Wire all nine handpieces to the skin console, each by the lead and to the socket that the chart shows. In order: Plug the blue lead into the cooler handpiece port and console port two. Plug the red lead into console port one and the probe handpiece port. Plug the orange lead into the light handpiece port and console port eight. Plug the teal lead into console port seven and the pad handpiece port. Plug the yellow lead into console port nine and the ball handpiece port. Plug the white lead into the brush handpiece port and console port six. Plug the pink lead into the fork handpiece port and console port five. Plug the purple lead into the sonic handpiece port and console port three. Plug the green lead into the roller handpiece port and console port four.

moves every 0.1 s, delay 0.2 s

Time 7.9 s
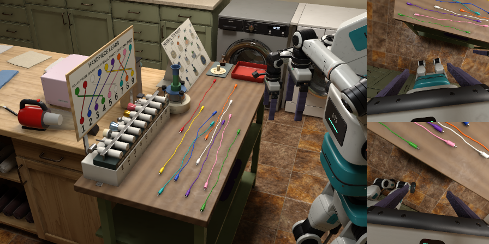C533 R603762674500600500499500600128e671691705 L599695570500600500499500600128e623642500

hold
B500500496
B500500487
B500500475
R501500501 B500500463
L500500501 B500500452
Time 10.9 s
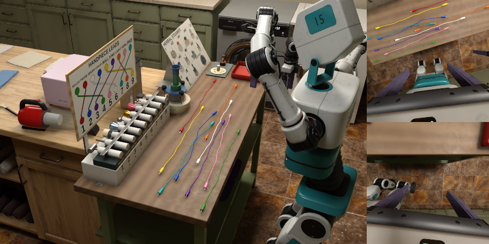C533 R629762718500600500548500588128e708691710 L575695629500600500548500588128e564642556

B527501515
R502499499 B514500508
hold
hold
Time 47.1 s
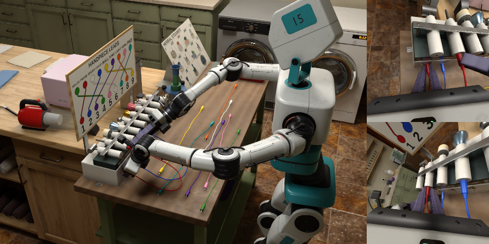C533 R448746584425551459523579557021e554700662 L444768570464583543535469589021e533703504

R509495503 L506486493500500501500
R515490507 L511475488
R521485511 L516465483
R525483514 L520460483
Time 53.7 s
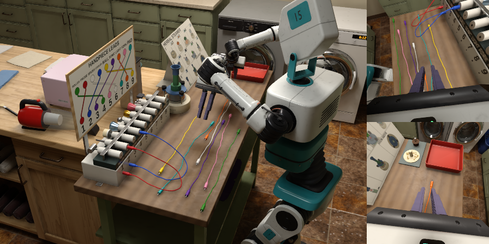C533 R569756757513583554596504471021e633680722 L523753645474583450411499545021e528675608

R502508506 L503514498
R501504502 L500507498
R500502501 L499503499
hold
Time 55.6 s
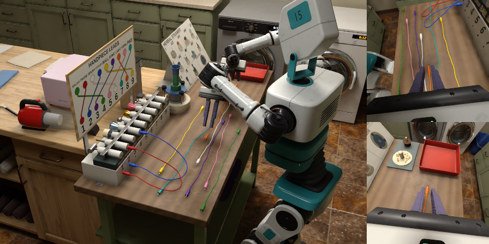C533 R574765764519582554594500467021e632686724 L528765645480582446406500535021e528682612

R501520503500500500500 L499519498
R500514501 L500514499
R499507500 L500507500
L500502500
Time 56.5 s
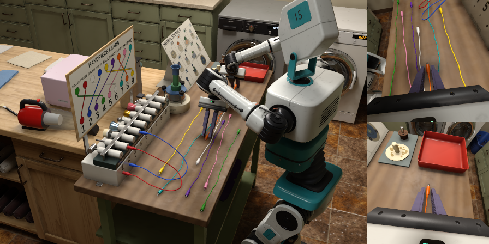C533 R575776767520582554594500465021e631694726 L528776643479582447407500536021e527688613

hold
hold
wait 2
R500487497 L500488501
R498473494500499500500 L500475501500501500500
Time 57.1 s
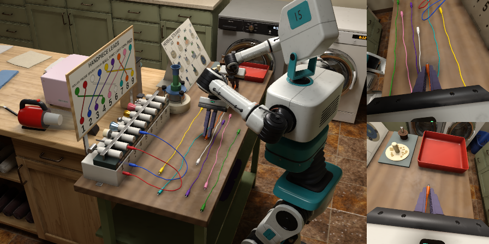C533 R575776767520582554594500465011e631694726 L528776643479582446407500536011e527688613

R490465490499494502500 L495466502502506500500
R482465486498488504500 L488464502502512501500
R477469482497485505500 L484468503502515501500
R475474477497484505500 L483473502503516502500
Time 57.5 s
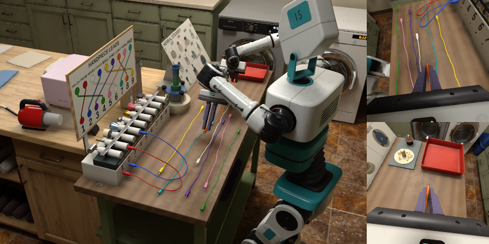C533 R572765763514583555596502472011e633689726 L526765644475583450410499543011e527682611

R474479472498483505500 L484475501503516502500
R474482468498483505500 L485477500503517501500
R474486464497483505500 L485479498503516501500e497481477
R472490460497483505500 L485480497503516502500
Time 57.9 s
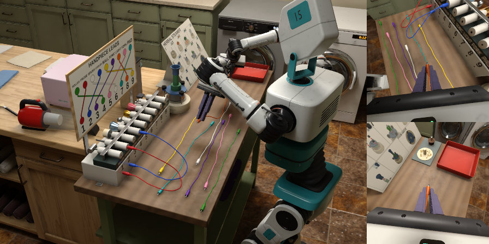C533 R560753752494585553600509497011e638683725 L519752645462584462423494564011e526673603

R471493456497483505500e494494496 L486482496503516502500
R470495454497484505500 L486484495503516502500
R470498455497484505500 L486485495503516501500
R469501455497484505500 L486487496503516501500
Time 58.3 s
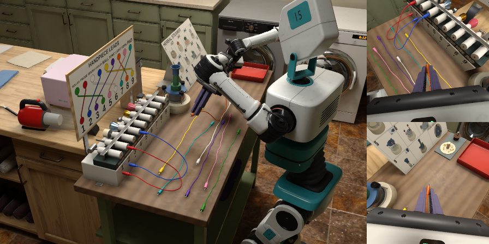C533 R548749734474585545596517522011e637681724 L512744643452585477442489581011e523665592

R468503455497484505500 L486489495503516502500
R468504455497484505500 L485491495503516502500
R467505456497484505500e481503493 L485492496504516501500
R466507457498484505500 L485493496503516501500
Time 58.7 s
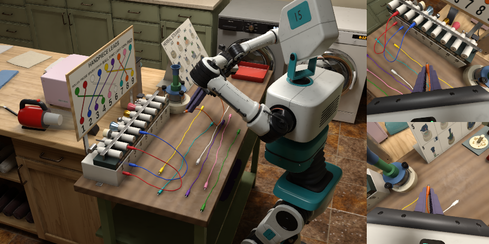C533 R533750714459585534586525544011e630681722 L506738641446584494464483592011e520662578

R466507457498485506500 L484495497503517502500
R466508457497485506500 L483498498503517502500
R466509458497484505500 L483499499504516501500
R466510458497484505500 L483500501504516501500
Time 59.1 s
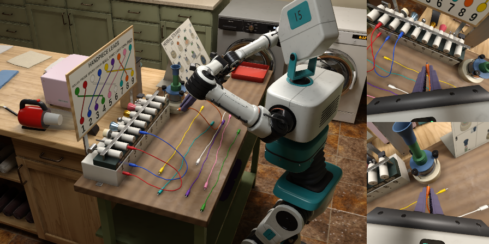C533 R518752694446582519571533562011e620684719 L499736640445583513490478597011e515664562

R466510458497484506500 L483503503503516502500e496514471
R467511459498483506500 L483505505503516502500e497514474
R467513461498483505500 L482507508504516501500
R467515463497485505500 L480511509504516501500
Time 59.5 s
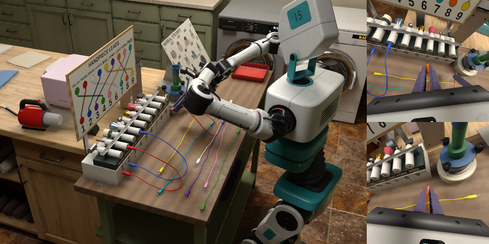C533 R503757676437578501551540576011e610691714 L491737641449580531515473595011e512671548

R469518472498490504500 L478516508502511501500
R473519483499494503500 L479518507501505501500
R481515492 L485514505
R489510498 L492508503
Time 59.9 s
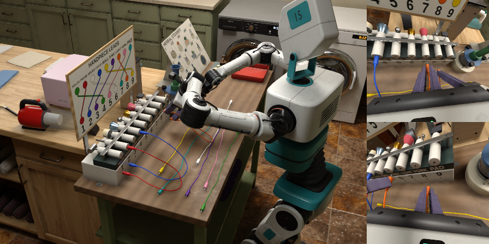C533 R488764661434574487533545583011e599700706 L482742644456578543533470589011e510679541

R495505501 L497503502
R498502501 L499502501
hold
hold
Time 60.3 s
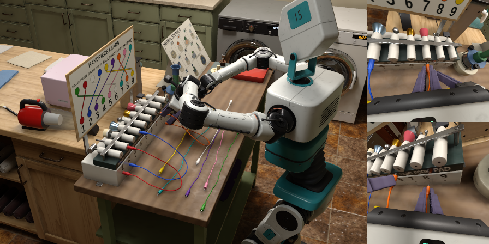C533 R484768660433573486532545583011e595705702 L479746646455578544534469589011e509682542

hold
R497500502 L498500503500501500500
R495499503500499500500 L495500505500502500500
R494499502 L493500504
R493500503 L494500503
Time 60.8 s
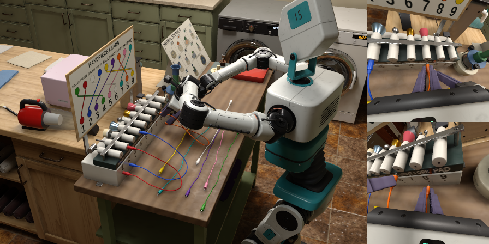C533 R483768660433573486532545583011e595705702 L478746646456578544534469589011e509682542

R493500502 L494500502
R493499503 L493499502501500501500
R491499505 L490498503
R490498506 L488497504
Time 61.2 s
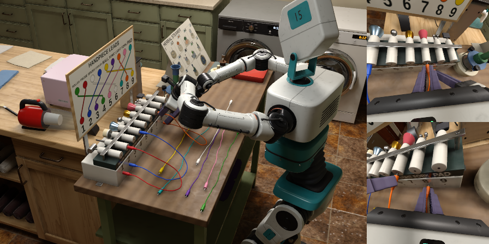C533 R481768661434573485531545584011e594706700 L476746648456578545535469588011e508682543

R488498507 L487497504
R486498507 L485497505
hold
hold
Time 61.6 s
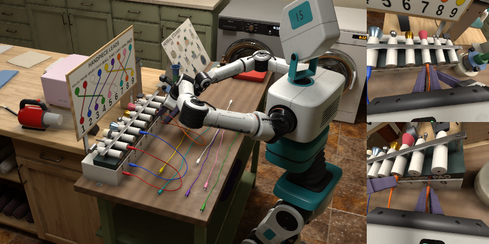C533 R479768662435574484531545584011e592707698 L474746648458579544535469588011e508682544

R495499503 L495499502
R500500501 L499500501
R500500501 L500500501
R500500501
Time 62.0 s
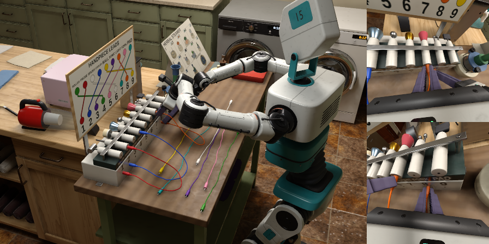C533 R479768662435574484531545584011e592707698 L474746648457579544535469588011e508682544

hold
hold
R500500501500500500510 L500500501500500500510
hold
hold
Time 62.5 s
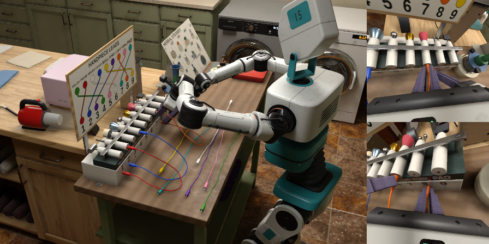C533 R479768662433573485531545583011e593707699 L474746648456578545535469588011e508683544

L500500500
hold
hold
R505494501e503492504 L501498499
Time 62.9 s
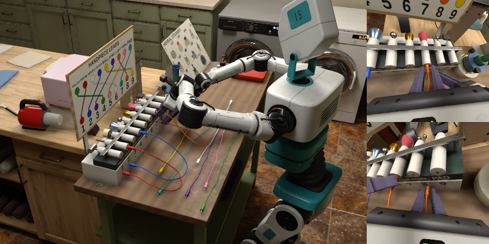C533 R479768662434573485531546583021e593707699 L474746649456578545535469588021e508682544

R514485503e510483512 L504494497e503494496
R523474505e518479520 L509489495
R530465506500500500500e523475523 L514486494
R529465510500503499500 L514487492499498500500
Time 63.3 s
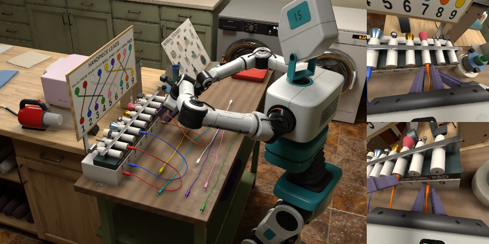C533 R482765663433573485531545584021e595703702 L475745648456578545535469588021e509681543

R522472515501508498500 L509490490498495500500
R515481520501513496500 L504494489498492499500
R512489523500516495500 L502495488497491499500
R513493525501517495500 L502497488497491499500
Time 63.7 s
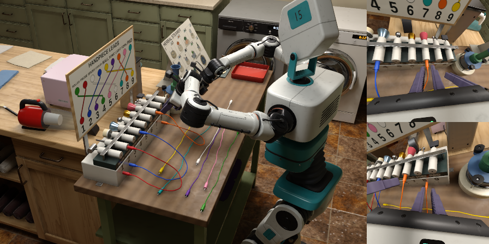C533 R494751667433574490536545582021e604692710 L480739644454578542532470590021e510679541

R514494524501518495500 L503497488497490499500
R515493523501518495500 L503497488497490500500
R516494522501518494500 L504498489497491500500
R518494521501518494500 L504498489497491499500
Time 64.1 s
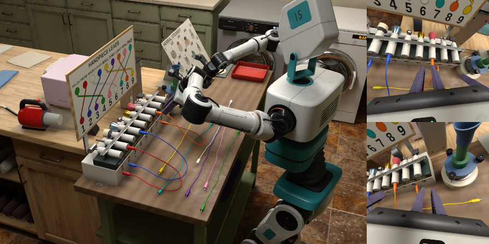C533 R500746678438578507559541569021e606685709 L481738639450580532518473595021e511676542

R519492519501518495500 L504497489497490499500
R520491518501518495500 L505498490496490499500
R521492517501518495500 L505498490496491500500
R522491517501517495500e501485492 L506498490497491500500
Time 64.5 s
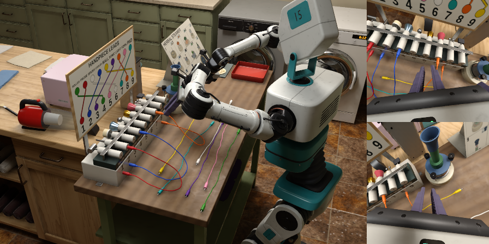C533 R508743687449583524579534550021e607680708 L483736634446582521504477597021e512673545

R523490515501517495500e501486492 L506499491497491499500
R522489512501517495500 L506499493498492499500
R519489508501514496500 L506499496498494500500
R513491505501509497500 L504499499499496500500
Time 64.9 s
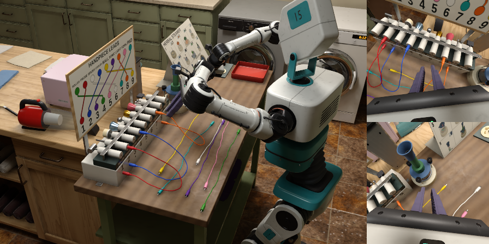C533 R518739694463586537592528527021e608674705 L485736629445583509490482598021e513669549

R506496502 L502499500
R501500501500501499500
R500500500
hold
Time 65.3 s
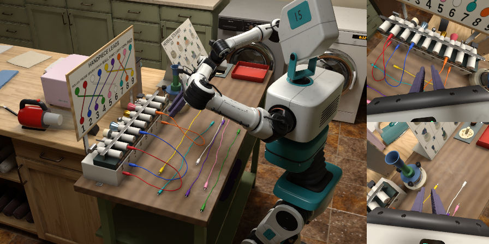C533 R523736697473587542596524514021e608671703 L487735628445583504483484597021e514668552

B500500504
B500500515
B500500531
R499500498 L499500498 B500500545
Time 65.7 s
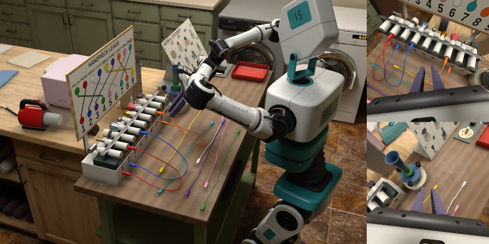C533 R523736696473587542596523514021e607671703 L487735628445583504483484597021e514668551

B500500557
R499500499 B500500564
L500500499 B500500567
B500500566
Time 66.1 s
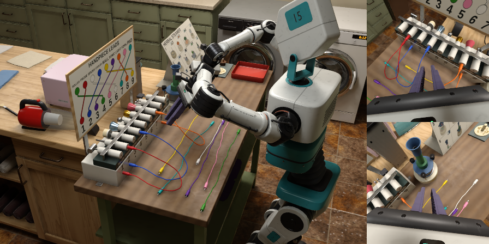C533 R511736682468587538594523526021e594671699 L484735609445583497470484594021e521668537

B500500562
B500500553
B500500540
L500500501 B500500525
